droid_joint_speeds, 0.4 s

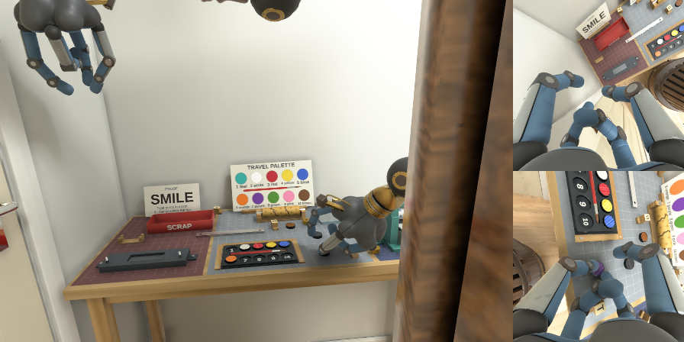R joints -30 -30 5 114 7 -44 83, 446 -77 22, 56 32 -77, 50 -87 0, 13, tips 0 -13 177, 50 0 179, 0 20 176, 26 0 113. L joints -34 74 86 136 -58 -107 -4, 542 433 448, 39 0 -92, 0 -100 0, 30, tips 0 22 179, 50 0 179, 0 -27 179, 26 0 114. Torso joints 537. Camera -128 247 402, 94 -25 -25, -27 -96 -6

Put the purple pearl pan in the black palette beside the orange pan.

[0.00, 0.00, 0.00, 0.00, 0.00, 0.00, 0.00, 1.00, 0.000, 0.010, -0.002, 0.000, 0.000, 0.000, -0.002, -0.007, -0.003, 0.000, 0.000, 0.000, 0.00, 0.00, 0.00, 0.00, 0.00, 0.00, 0.00, 0.85, 0.000, 0.000, 0.000, 0.000, 0.000, 0.000, 0.000, 0.000, 0.000, 0.000, 0.000, 0.000, 0.000]
